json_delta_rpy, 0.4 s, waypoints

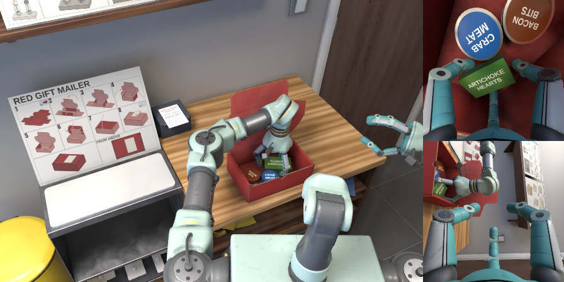R 478 -257 277, 43 90 0, 48 -23 85, 56, tips 0 -36 146, 31 18 146, -32 19 146. L 578 -32 20, 1 1 -100, 4 100 1, 75, tips 0 45 146, 40 -23 146, -40 -23 146. Base. Camera -313 160 981, 72 2 -69, 1 -100 -1

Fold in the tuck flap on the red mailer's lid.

{"right": {"position": {"x": 0.1, "y": 0.0, "z": 0.0}, "thumb": {"thumb_x": 0.0, "thumb_y": 0.1, "thumb_z": 0.0}, "index": {"index_x": 0.3, "index_y": 0.2, "index_z": 0.1}, "middle": {"middle_x": -0.3, "middle_y": -0.2, "middle_z": -0.1}}, "left": {"position": {"x": -16.2, "y": 7.8, "z": 104.6}, "rotation": {"roll": -1.0, "pitch": -1.4, "yaw": -2.5}, "thumb": {"thumb_x": 0.0, "thumb_y": 0.3, "thumb_z": 0.0}, "index": {"index_x": 0.5, "index_y": 0.1, "index_z": 0.2}, "middle": {"middle_x": -0.6, "middle_y": 0.1, "middle_z": 0.2}}, "base": {"forward": 0.0, "left": -0.1, "turn_left": 0.0}}
